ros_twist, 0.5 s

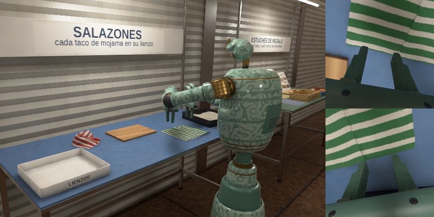R 518 -68 94, -3 2 -100, 100 -4 -3, 38. L 527 134 93, -1 1 -100, -100 -3 1, 38. Base. Camera -795 1474 643, 70 -67 -24, -69 -73 2

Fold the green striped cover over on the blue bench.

right_twist: {linear: {x: 0.008, y: 0.007, z: 0.000}, angular: {x: -0.03, y: -0.03, z: 0.07}}
right_gripper: {position: 0.038}
left_twist: {linear: {x: 0.001, y: -0.001, z: 0.001}, angular: {x: 0.01, y: -0.02, z: 0.00}}
left_gripper: {position: 0.038}
cmd_vel: {linear: {x: 0.000, y: 0.000}, angular: {z: 0.000}}
